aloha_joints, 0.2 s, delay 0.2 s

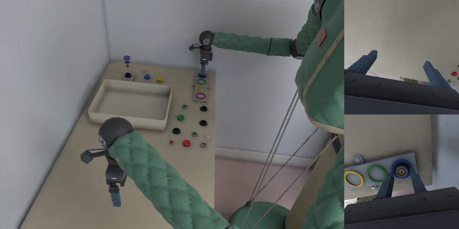R joints -17 42 14 101 44 -91 -3, 494 -666 851, 0 0 -100, 0 -100 0, 38. L joints 47 57 -54 108 68 -94 43, 716 367 1076, 0 0 -100, 0 -100 0, 110. Torso joints 916. Base. Camera 543 867 1803, 6 -75 -65, -99 -12 4
[0.818, 0.995, -0.944, 1.878, 1.193, -1.645, 0.742, 1.00, -0.294, 0.741, 0.252, 1.766, 0.771, -1.586, -0.053, 0.35, 0.916, 0.000, 0.000, 0.000]

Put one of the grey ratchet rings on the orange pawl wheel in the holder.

[0.818, 0.995, -0.944, 1.878, 1.193, -1.644, 0.742, 1.00, -0.295, 0.740, 0.255, 1.765, 0.774, -1.583, -0.055, 0.16, 0.916, 0.000, 0.000, 0.000]
